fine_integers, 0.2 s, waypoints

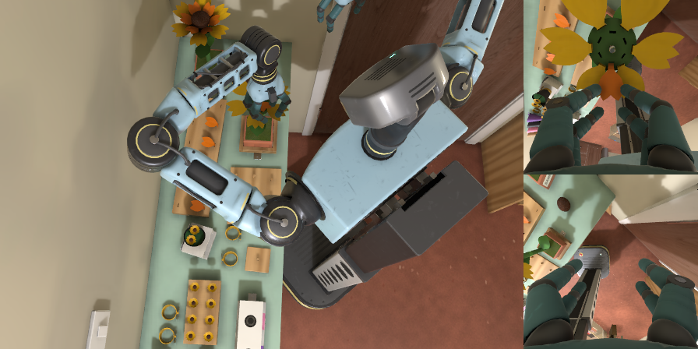R 397 -246 353, 1 0 -100, -1 -100 0, 74, tips 19 -45 131, 19 45 131, -19 45 131, -19 -45 131. L 320 51 294, -20 5 -98, -23 -97 0, 24, tips 19 20 131, 19 -20 131, -19 -18 131, -19 19 131. Base. Camera -39 364 1284, 23 -19 -95, -63 -78 0
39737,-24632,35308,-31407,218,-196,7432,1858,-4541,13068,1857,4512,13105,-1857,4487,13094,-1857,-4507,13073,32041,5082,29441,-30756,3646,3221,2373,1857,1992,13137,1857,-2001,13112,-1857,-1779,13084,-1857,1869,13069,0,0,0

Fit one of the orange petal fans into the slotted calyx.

39732,-24586,35318,-31405,155,-193,7493,1859,-4624,13061,1857,4602,13100,-1857,4578,13089,-1857,-4589,13067,31997,5024,28791,-30755,3647,3219,913,1857,1825,13101,1857,-1781,13103,-1857,-1776,13089,-1857,1864,13073,0,6,2
